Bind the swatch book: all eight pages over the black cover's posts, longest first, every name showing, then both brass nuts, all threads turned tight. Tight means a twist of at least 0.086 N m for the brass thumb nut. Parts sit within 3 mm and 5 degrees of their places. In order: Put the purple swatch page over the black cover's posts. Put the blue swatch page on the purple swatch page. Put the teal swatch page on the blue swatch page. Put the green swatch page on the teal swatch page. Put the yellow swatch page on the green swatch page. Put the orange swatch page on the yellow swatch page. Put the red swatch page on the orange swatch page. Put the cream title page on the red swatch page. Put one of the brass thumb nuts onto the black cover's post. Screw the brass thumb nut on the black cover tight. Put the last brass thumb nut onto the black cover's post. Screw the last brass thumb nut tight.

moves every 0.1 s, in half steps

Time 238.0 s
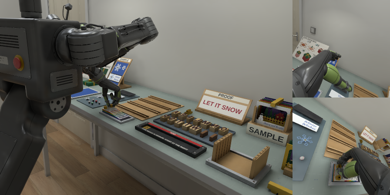C517 R460593516500600500591500542008t515535625i524558625m506558626r490540565l479540558e499505488 L434516566585552508493526404096t515512623i521394624m504394625r487393622l472396602e356565540

Rt502515494i498494497m499492496
R501498499500516500500t502514495i499493498r500500497
R500498500500542500500i499493498r500500497l501501498
R499498499500568500500t501513496l501501498
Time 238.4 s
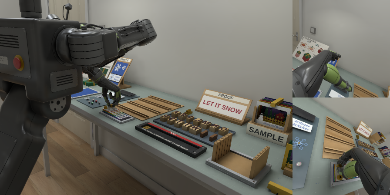C517 R460593516500600500596500528006t515536624i524558625m506557625r490540562l479540556e497507489 L434516566585552508493526404096t515512623i521394624m504394625r487393622l472396602e356565540

R499498499500588500500r500500497l501501498
R499498499500600500500
R500498500501602499500r500501497l500500498
R500500500501602499500
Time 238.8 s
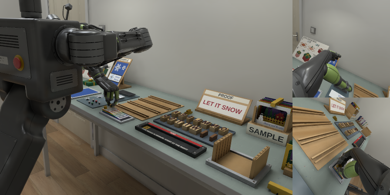C517 R460593516500600500587500450006t515536624i524558625m506557625r490541558l479541553e494515492 L434516566585552508494526404096t515512623i521394624m504394625r487393622l472396602e356565540

R500500500501602501500e499514501 Le500498500
R500498500501602501500r500501498l500501498
R500498500501602499500
R501498499500594500500
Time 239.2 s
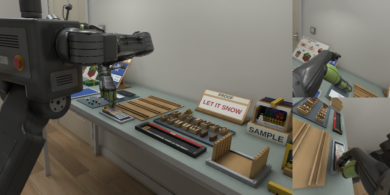C517 R460593517501600500528500404006t515537624i524558625m506557625r490542556l478542551e496519491 L435516566585552508493526404096t515512623i521394624m504394625r487393622l472396602e356565540

R501498499501580501500t500512496r500501499
R500498497501554501500t500510497m500494498
R499498499500524500500t500508497i498495498
hold
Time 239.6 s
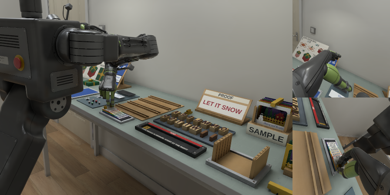C517 R460593517500600499495499400007t515536624i524558625m506557626r490543556l478542551e501521488 L435516566585552508493526404096t515512623i521394624m504394625r487393622l472396602e356565540

Rt500510497i498494498m500494497
Rt500512496i499493498m500494497
Rt500514496m500493497
hold
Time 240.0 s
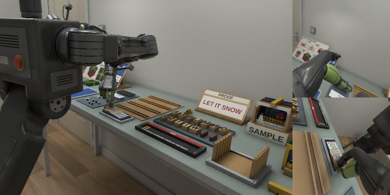C517 R460593517500600499495499400006t515536624i524558625m506557626r490543556l478542551e500521488 L435516566585552508493526404096t515512623i521394624m504394625r487393622l472396602e356565540

Rt500513496i498492497
R500498497503496500500t500508497i499495498m500495498
R500498497503492500500t500502499i500499499m500499499
R500498497500480500500t500498500i500502500m500501500
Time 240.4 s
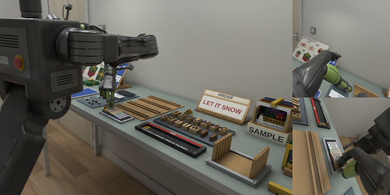C517 R460593516500600500499500400008t516536624i524560625m507558626r490543556l478542551e501521488 L435516566585552508493526404096t515512623i521394624m504394625r487393622l472396602e356565540

R500498497500458500500t500496500i500504500m500504500
R500498497500438500500t499495500i500505500m500506500r500500501l500500501e475480517
R501498496500418500500t499495500i499504500m500506500r500500503l500499504
R501498496500406500500i499502500m500503500r500499503l501497504
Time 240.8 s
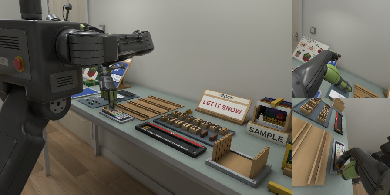C517 R460593516499600500548500412019t515530624i524565625m507564626r490542558l478541553e496518491 L434516566585552508493526404096t515512623i521394624m504394625r487393622l472396602e356566540

R501496496500400500500t500499500i499500500r500498506l500499504
R501498496500400500500i500499500r500499504
R501498496500400500500r500500504l500500502
R501498496501402499500r499500503
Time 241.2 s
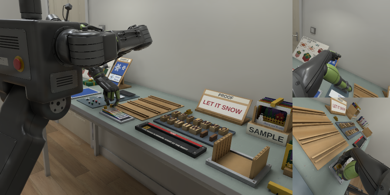C517 R460593516500600500595500469019t515530624i524564625m507564626r490541563l478540556e493512492 L434516566585552508493526404096t515512623i521394624m504394625r487393622l472396602e356565540

R501498496500402500500l500500502
R503498497500406500500r500500502l500500502
R501498496500418500500r500500502
R499498496500438500500l501500501e527498484
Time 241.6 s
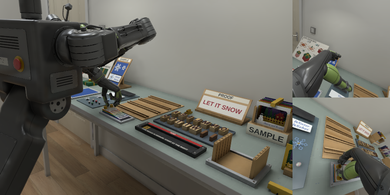C517 R460593516500600500594500533019t515530624i524564625m507564626r490541566l478540558e497506489 L434516566585552508493526404096t515512623i521394624m504394625r487393622l472396602e356565540

R499498499500468500500r500499501
R501500499500490500500l501500501
Rl500499501
hold
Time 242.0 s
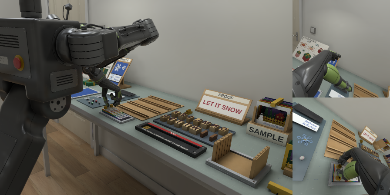C517 R460593516500600500591500542019t515530624i524564625m507564626r490540567l479539559e499506488 L434516566585552508493526404096t515512623i521394624m504394625r487393622l472396602e356565540

Rt500505500i500495500m500494500
hold
Ri500495500m500494500
Rt500499500i500495500m500494500
Rt500501499i500499499m500498499
